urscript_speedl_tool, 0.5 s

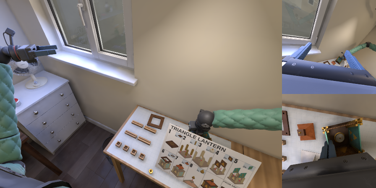R 350 762 471, 2 97 24, 100 0 -8, 2. L -415 259 600, 89 7 45, 46 -19 -87, 110. Base. Camera 867, 0 67 74, 100 0 0

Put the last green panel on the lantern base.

speedl(in_tool([-0.005, -0.001, 0.018, 0.00, 0.00, 0.00]), a=5) # right
rq_move(255) # right
speedl(in_tool([0.000, 0.000, 0.000, 0.00, 0.00, 0.00]), a=5) # left
rq_move(0) # left
set_base([0.000, 0.000, 0.000])
